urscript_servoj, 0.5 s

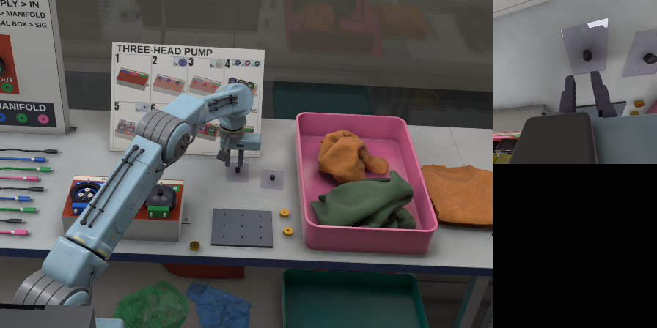R joints 30 59 3 52 -26 82 -51, 659 -325 50, -1 0 -100, 1 -100 0, 22. Torso joints 471. Camera -809 -322 1177, 79 -3 -61, 1 -100 5
servoj([0.5181, 1.0211, 0.0531, 0.9153, -0.4592, 1.4368, -0.8954])
rq_move(176)
set_torso([0.471])

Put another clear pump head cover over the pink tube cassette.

servoj([0.5174, 1.1199, 0.0422, 0.7355, -0.4861, 1.5325, -0.9445])
